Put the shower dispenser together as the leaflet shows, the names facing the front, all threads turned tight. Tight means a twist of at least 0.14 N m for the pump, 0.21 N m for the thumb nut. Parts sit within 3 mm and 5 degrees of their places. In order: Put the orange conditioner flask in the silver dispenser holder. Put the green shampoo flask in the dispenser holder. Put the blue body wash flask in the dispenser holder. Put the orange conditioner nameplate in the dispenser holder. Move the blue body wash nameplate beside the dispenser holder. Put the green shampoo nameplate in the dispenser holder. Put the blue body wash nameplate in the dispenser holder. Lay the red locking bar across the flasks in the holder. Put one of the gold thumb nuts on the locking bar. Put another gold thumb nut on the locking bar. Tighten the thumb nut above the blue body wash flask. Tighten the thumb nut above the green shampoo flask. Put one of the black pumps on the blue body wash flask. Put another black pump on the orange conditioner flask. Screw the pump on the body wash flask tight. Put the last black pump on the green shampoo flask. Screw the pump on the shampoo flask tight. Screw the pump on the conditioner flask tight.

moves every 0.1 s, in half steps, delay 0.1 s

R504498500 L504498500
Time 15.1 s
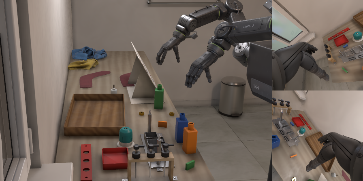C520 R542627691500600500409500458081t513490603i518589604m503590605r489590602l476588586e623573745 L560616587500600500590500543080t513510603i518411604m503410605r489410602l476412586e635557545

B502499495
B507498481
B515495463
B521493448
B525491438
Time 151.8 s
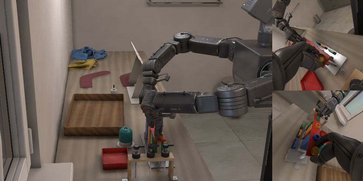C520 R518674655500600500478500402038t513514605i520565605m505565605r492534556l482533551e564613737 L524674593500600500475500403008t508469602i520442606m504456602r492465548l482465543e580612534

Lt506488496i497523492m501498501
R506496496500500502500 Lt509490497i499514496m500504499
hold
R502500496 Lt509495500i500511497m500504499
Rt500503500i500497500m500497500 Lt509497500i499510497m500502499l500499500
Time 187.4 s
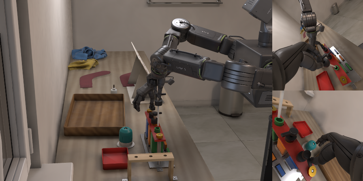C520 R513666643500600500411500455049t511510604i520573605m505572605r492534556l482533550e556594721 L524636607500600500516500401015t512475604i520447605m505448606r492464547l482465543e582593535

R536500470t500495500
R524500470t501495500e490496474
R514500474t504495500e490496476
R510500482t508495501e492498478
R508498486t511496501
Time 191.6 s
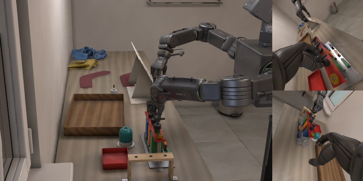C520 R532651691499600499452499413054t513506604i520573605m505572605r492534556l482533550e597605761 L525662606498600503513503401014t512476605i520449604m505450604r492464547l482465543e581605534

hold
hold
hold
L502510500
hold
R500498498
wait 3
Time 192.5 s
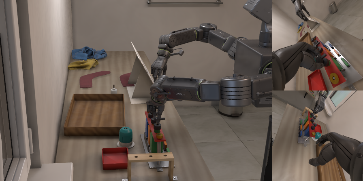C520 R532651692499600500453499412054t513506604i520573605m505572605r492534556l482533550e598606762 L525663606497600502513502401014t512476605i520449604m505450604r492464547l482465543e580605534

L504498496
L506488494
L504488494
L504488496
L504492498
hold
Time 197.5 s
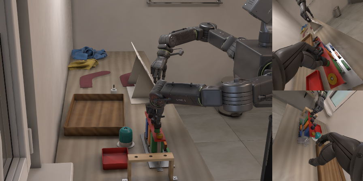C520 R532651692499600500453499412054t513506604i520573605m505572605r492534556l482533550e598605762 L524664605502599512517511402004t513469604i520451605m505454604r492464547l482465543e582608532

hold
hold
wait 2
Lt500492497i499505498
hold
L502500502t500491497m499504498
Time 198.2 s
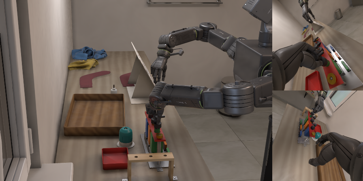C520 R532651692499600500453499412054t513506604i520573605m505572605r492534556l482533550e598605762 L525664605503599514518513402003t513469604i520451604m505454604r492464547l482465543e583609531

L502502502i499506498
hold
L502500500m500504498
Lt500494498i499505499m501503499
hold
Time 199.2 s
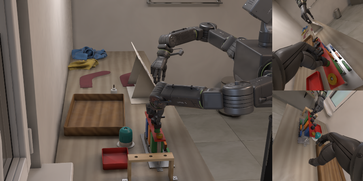C520 R532651692499600500453499412054t513506604i520573605m505572605r492534556l482533550e598605762 L525664605499599513514513402003t513469604i520452605m505455604r492464547l482465543e583610531

L502508500
L500508502i499506498
L500506504496500500500
L500504506494500500500t500493498i499505498
L500500508492500500500
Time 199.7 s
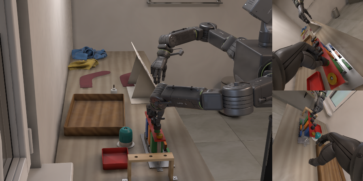C520 R532651692499600500453499412054t513506604i520573605m505572605r492534556l482533550e598605761 L524666605498599512512512401003t512469604i520452605m504455604r492464547l482465543e582610531

L502500508492500500500
L502502506494500500500
L504506500
L502510498496500500500
L502512496496500500500
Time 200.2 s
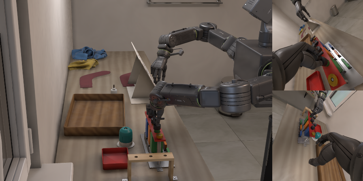C520 R532651692499600500453499412054t513506604i520573605m505572605r492534556l482533550e598605761 L524667606498600507512507401003t512469604i520452605m504455604r492464547l482465543e581609533

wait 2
L502502500
Lt500492497i499506498m500505497
Lt500490497i499507498
Lm500506497
Lt500495499i499504499m500503499
Lt500500499i499500500m500500501
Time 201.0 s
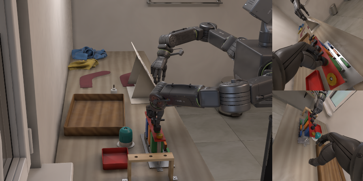C520 R532651692499600500453499412054t513506604i520573605m505572605r492534556l482533550e598605761 L524668606498600505512506401003t512469604i520451605m505455604r492464547l482465543e580609533

Lt500501500i500499500m500499500
Lt500502500i500498500m500498500
Lt500503501i500498500m500497500
Lt499504501i500497500m500497500
L502488498500492500500t499512501i500491500m500489501r500501503l500500502
L502464498498480500500t499520500i500486500m500484501l500501503e508468494
L500444502498456498500t500525500i500482501m500480501r500502505l500502505e514436494
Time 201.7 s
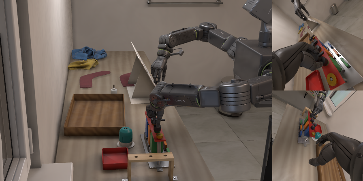C520 R532651692499600500453499412054t513506604i520573605m505572605r492534556l482533550e598605761 L524667606498600505514506401019t512476604i520443605m505446605r492464548l482465544e580609533

L496438510496426498500t501515500i500486500m501484500r500501503
L492446520496406498500t501506500i500493500l500500502
R502498500 L488458528498396498500r500500502l501500501
L486474534500394496500m500499500l501500501e486400562
L484494534500390496500r500500502l500500501e470452562
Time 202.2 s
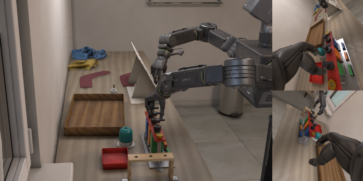C520 R532651692499600500453499412054t513506604i520573605m505572605r492534556l482533550e598605762 L523658608498600501557502418054t513494604i520428605m506428605r492466552l482467548e582590536

L482516532500392498500r500500502l500500502
L484538522502408500500l500500501
L490550514502434502500
L496542504502462502500
hold
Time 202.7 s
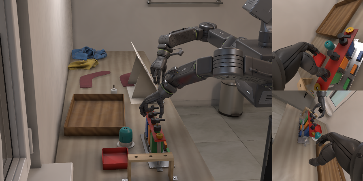C520 R531651692499600500453499412054t513506604i520573605m505572605r492534556l482533550e598604761 L520663614500600500596499472054t513494604i520428606m505427605r492466555l482467550e576586546

hold
hold
hold
hold
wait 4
L514500482
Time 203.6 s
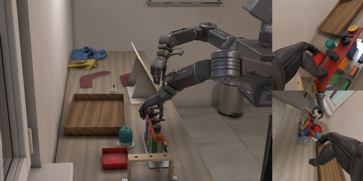C520 R532651692499600500453499412054t513506604i520573605m505572605r492534556l482533550e598605761 L519665614500600500597500477054t513494604i520428606m505427605r492466555l482467550e574589548

L522500466
L520500450
L506500444e526498464
L484500446
L466500458t498501500
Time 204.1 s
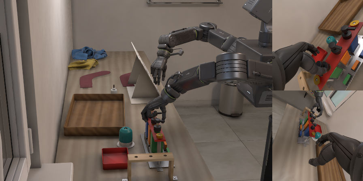C520 R532651692499600500453499412054t513506604i520573605m505572605r492534556l482533550e598605761 L521665607500600500597500477053t515493604i520428606m505427605r492466555l482467550e578589542

L454500478t497501500
L448500498t496500500
L454500522
L466500540t497497500
L488500550t499496500e472500544
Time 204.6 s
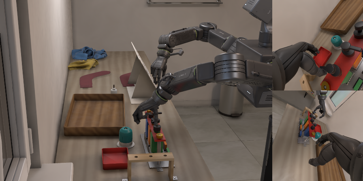C520 R532651692499600500453499412054t513506604i520573605m505572605r492534556l482533550e598605761 L513665605500600500597500477057t511497604i520428606m505427605r492466555l482467550e577589543

L510500552t500495500
L532500544t502495501
L548500532t504497501
L556500508t505499501
L556500486t506502500
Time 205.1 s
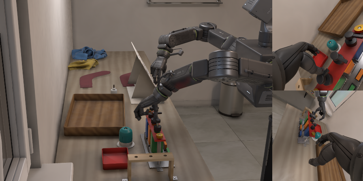C520 R531651692499600500453499412054t513506604i520573605m505572605r492534556l482533550e598604761 L516666614500600500597500477050t510490605i520428606m505427605r492466555l482467550e573589549

L544500464500498500500t504503500
L528500450t502505500e526496464
L504500444t500505500
L482500448t499505499e518510470
L464500462t497504499e506524480
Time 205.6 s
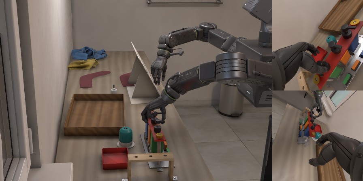C520 R532651692499600500453499412054t513506604i520573605m505572605r492534556l482533550e598605761 L521666607500600500597500478052t517492605i520428606m505427605r492466555l482467550e577589543

L452502478t496503499
L450500502t495501500
L454500522
L470500542t496497500
L488500552t498495500
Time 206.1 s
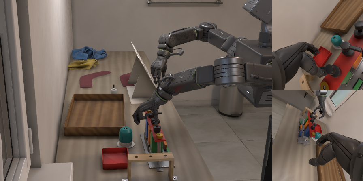C520 R532651692499600500453499412054t513506604i520573605m505572605r492534556l482533550e598605761 L512666605500600500597500478059t512499604i520428606m505427605r492466555l482467550e576592543

L512500552t500494500
L532500544t503494501
L550500528t505496501e500494502
L558500508t506499501e508492490
L554500488
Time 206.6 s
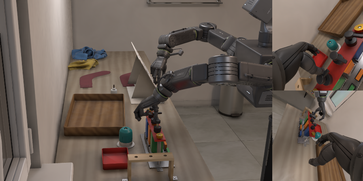C520 R531651692499600500453499412054t513506604i520573605m505572605r492534556l482533550e598605761 L516666614500600500597500477050t510490604i520428606m505427605r492466555l482467550e573592548

L542500476t504503500
L528500472t502504500
L518500474t500506500
L512502478t498509500
L508502484t495512500
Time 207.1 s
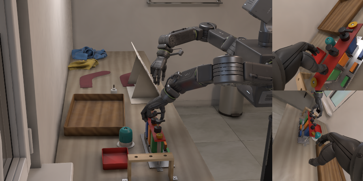C520 R531651693500600499453499412054t513506604i520573605m505572605r492534556l482533550e598604762 L522666611500600500598500478045t518485605i520428606m505427605r492466555l482467550e576591543

Lt492514499
L506502490t490516499
Lt489518498
Lt487520498
Lt486521497
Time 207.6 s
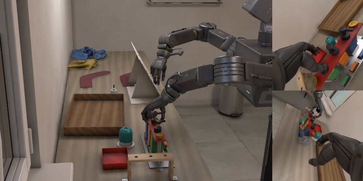C520 R531651693500600499453499412054t513506604i520573605m505572605r492534556l482533550e598604762 L522666610500600500598500478046t519487604i520428606m505427605r492466555l482467550e577591542

Lt486520497
Lt485517496
R498498470500506500500 L504502496t484517496
R492500436500514500500 L504502506t483516496
R484500400502524500500 L504496512t483514495
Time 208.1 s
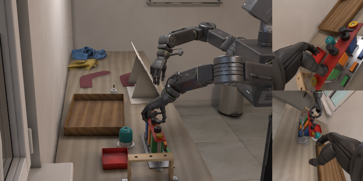C520 R531651691500600499452499412054t513506604i520573605m505572605r492534556l482533550e597604761 L522666611500600500598500479054t516495605i520428606m505427605r492466555l482467550e576591543

R478502374502530500500 L504486512
R474502362500534500500 L504468508t487509495
R477502356498536500500 L504450502t490505496e510468502
R477502354498536502500 L506432492500508500500t491504497e522458492
R475504354498536502500 L512418478500514500500t498499500e538454474
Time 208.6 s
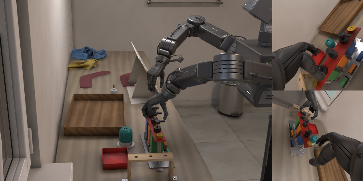C520 R526652667501600501434501425054t513506604i520573605m505572605r492534556l482533550e580594750 L522662613500600500598500478062t503503601i520428606m505427605r492466555l482467550e576590544

R475506354498536502500 L526426448500524500500t509493504e560466444
R473504354498536502500 L542446414500532500500t511492504e586488410
R475510354498536502500 L558472386500538500500t508493503e606510390
R475520358498536502500 L564490370500540500500e620536384
R480546386498532502500 L568498366500542500500e628562388
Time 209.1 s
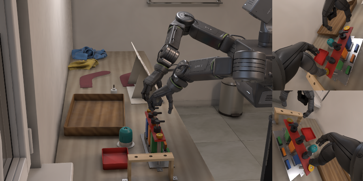C520 R520654639501600501418501443054t513506604i520573605m505572605r492534556l482533550e561586724 L529650599500600500592500461055t512495605i520428606m505427605r492466555l482467550e589584532

R488570424498524502500 L568504366500542498500
R494568462500516502500 L568504368500544498500
R498546486 L568504370500544498500
L562502380500540500500
L556504392500536500500
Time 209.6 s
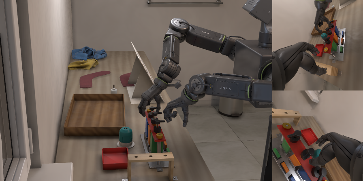C520 R518664626500600501411501454054t513506604i520573605m505572605r492534556l482533550e552592706 L542651573500600500577500436054t512494605i520428606m505427605r492466555l482467550e615597513

L542502424500526500500
L524502456
hold
hold
hold
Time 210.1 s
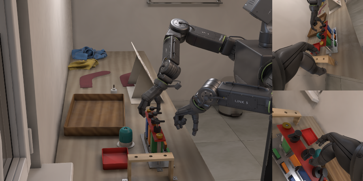C520 R518665626500600500411500455054t513506604i520573605m505572605r492534556l482533550e552592706 L548651560499600501567501426054t512494605i520428606m505427605r492466555l482467550e629606509

hold
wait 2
R502498504 L502498504
hold
R504498504
hold
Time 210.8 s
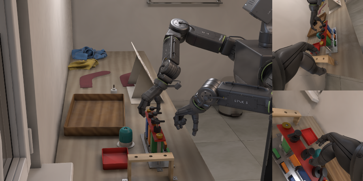C520 R518665626500600500411500455054t513506604i520573605m505572605r492534556l482533550e552592706 L548652560500600500567500426054t512494605i520428606m505427605r492466555l482467550e629606509

hold
hold
R512500490
R522500476498500500500e496496474
R522500460
R510500452 L502498502
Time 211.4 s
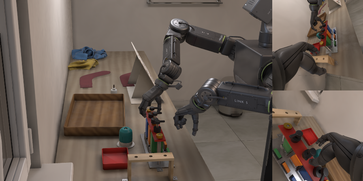C520 R519665624500600500411500455054t513506604i520573605m505572605r492534556l482533550e552592705 L548651560500600500567500426054t512494605i520428606m505427605r492466555l482467550e628606509

R490500452
R472500458
R458500476t503502501
R450500492
R452500516
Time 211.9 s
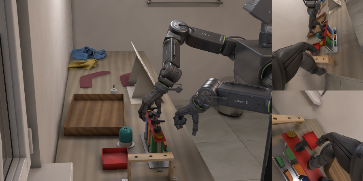C520 R517665616500600500411500455057t512503604i520573605m505572605r492534556l482533550e550593696 L548651560500600500567500426054t512494605i520428606m505427605r492466555l482467550e628606509

R460500534t501505500e500504516
R476500548t499505500
R494498554t498505500
R516500552t496503500
R534500544
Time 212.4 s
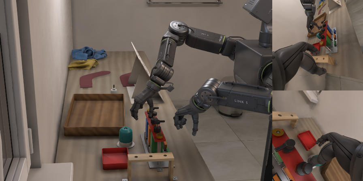C520 R510665621500600500411500455051t516508605i520573605m505572605r492534556l482533550e550594700 L548651560500600500567501426054t512494605i520428606m505427605r492466555l482467550e628605509

R548500528t496498500
R554500508t497496500
R552500486t498495500e500492488
R542500468t499495500
R524500454t501495500
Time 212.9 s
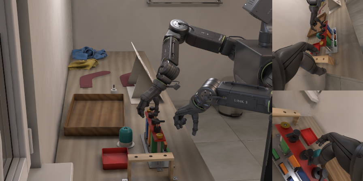C520 R518665625500600500411500455050t510509605i520573605m505572605r492534556l482533550e552593706 L548651561500600500567500426054t512494605i520428606m505427605r492466555l482467550e628605509

R506500448t502496499
R486500454t503497499
R468498464t504499500
R456498482t505501500
R450498500
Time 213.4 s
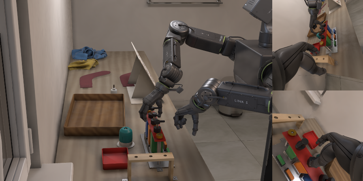C520 R518666616500600500411500455058t510502604i520573605m505572605r492534556l482533550e550594697 L548651560500600500567500426054t512494605i520428606m505427605r492466555l482467550e628606509

R454500520t503504500e500502508
R462500538t500505500
R480498550
R500500556t497505501
R522500552t496502501
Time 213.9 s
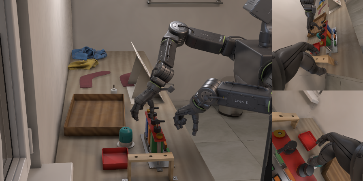C520 R510666619500600500411500455054t517506604i520573605m505572605r492534556l482533550e550594699 L548651560500600500567501426054t512494605i520428606m505427605r492466555l482467550e628605509

R540500540t495500500
R550500522t495498500
R554500502t496496500
R548500484t498495500
R538500474t500495500
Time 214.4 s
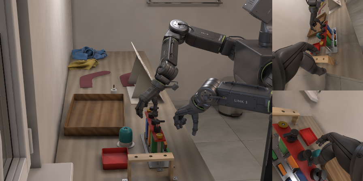C520 R516666626500600500411500455050t511510605i520573605m505572605r492534556l482533550e551594706 L548651561500600500567500426054t512494605i520428606m505427605r492466555l482467550e628605509

R526500472e496494472
R516500476t504495500
R510498482t508495500
Rt511495500
Rt513496500
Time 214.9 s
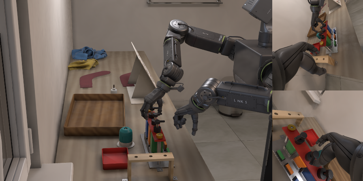C520 R520666622500600500411500454053t503507604i520573605m505572605r492534556l482533550e551593702 L547651561500600500567500426054t512494605i520428606m505427605r492466555l482467550e628605509

Rt515497501
Rt517497501
Rt519497501
Rt520498501
Rt521498500
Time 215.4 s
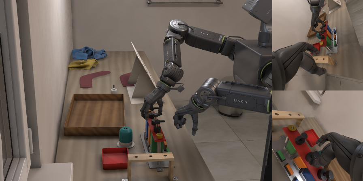C520 R520666622500600500411500454054t505506604i520573605m505572605r492534556l482533550e551593702 L548651561500600500567500426054t512494605i520428606m505427605r492466555l482467550e629605509

Rt521498500
R508498500t521499500
R508498510t521499499
R508492516
R508484516t519499499
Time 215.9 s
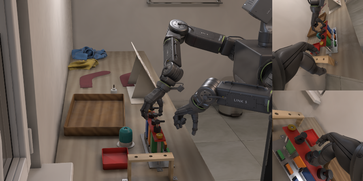C520 R520666623500600500411500454054t511506604i520573605m505572605r492534556l482533550e551593703 L548651561500600500567500426054t512494605i520428606m505427605r492466555l482467550e629605509

R506466510
R504450506t512499499
R504432510500498500500
R504418522500492500500t502501500e524454534
R510426556500482500500t491501501
